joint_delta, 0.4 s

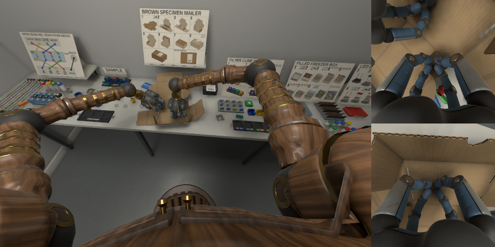R joints 22 86 -113 88 86 -67 23, 695 -33 17, 0 0 -100, 71 71 0, 17, tips 0 -18 175, 19 -1 175, 0 19 175, -19 0 176. L joints 45 78 -106 93 86 -39 30, 780 87 62, 28 -53 -80, -89 16 -42, 15, tips 0 17 179, 18 0 178, 0 -17 179, -18 0 179. Torso joints 380. Base. Head -8 56. Camera 107 -8 763, 56 -8 -83, -14 -99 0

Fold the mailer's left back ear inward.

R499495496498497503500512t500494504i506500503m500505502r494500503 L548506503547490503510511t500502500i502500500m500493500r498500500 B500500500
